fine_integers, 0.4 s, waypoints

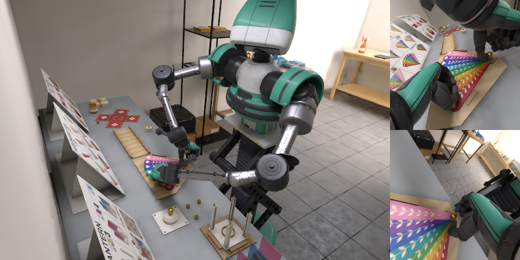R 297 -96 29, 1 1 -100, -87 -49 -1, 12, tips 17 27 107, 17 66 108, 7 43 74, -10 41 66, -21 39 60. L 421 -34 11, -27 -22 -94, -19 97 -17, 0, tips 18 -38 106, 19 -56 108, 6 -43 74, -10 -40 66, -21 -39 60. Base. Camera 800 743 747, -47 -73 -49, -86 51 6
29732,-9639,2883,-26988,15854,-52,1240,1684,2749,10668,1726,6628,10807,654,4350,7392,-979,4066,6567,-2146,3886,5971,42144,-3427,1106,2368,-28211,2867,0,1756,-3802,10553,1864,-5568,10771,582,-4344,7419,-978,-4049,6634,-2126,-3881,5975,0,0,0

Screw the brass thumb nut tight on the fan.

29638,-9722,2426,-30258,8368,-254,1195,1681,2746,10713,1710,6536,10766,577,4338,7323,-979,4066,6486,-2144,3883,5964,42062,-3404,811,2361,-28197,2865,59,1669,-3414,10762,1839,-5600,10785,565,-4345,7344,-980,-4051,6644,-2049,-3881,5897,2,0,-1
